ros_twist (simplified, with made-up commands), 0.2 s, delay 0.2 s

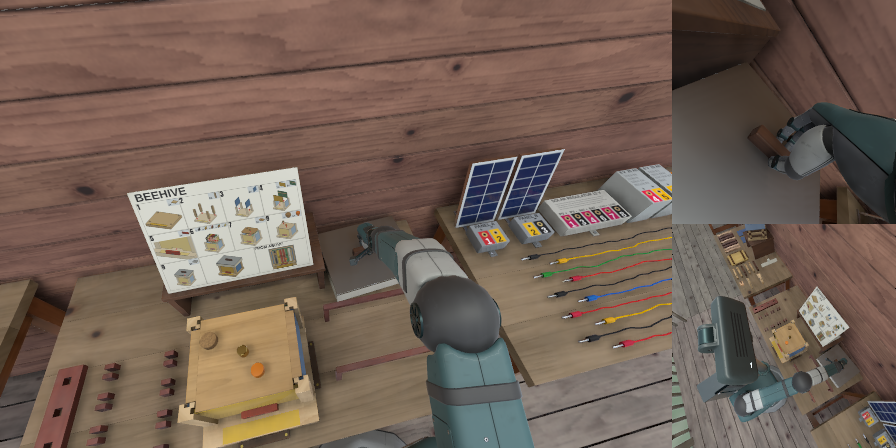R 237 686 80, 14 -1 -99, 8 100 0, 14, tips 16 31 124, 25 60 125, 4 61 125. Base. Head 70 53. Camera -34 245 873, 21 57 -80, 94 -35 0

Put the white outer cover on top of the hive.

twist: {linear: {x: 0.000, y: 0.000, z: 0.225}, angular: {x: 0.00, y: 0.00, z: 0.00}}
gripper: {position: 0.000}
thumb: {thumb_x: 0.000, thumb_y: 0.000, thumb_z: 0.000}
index: {index_x: 0.000, index_y: 0.000, index_z: 0.000}
middle: {middle_x: 0.000, middle_y: 0.000, middle_z: 0.000}
cmd_vel: {linear: {x: 0.000, y: 0.000}, angular: {z: 0.00}}
head: {pan: 0.00, tilt: 0.00}
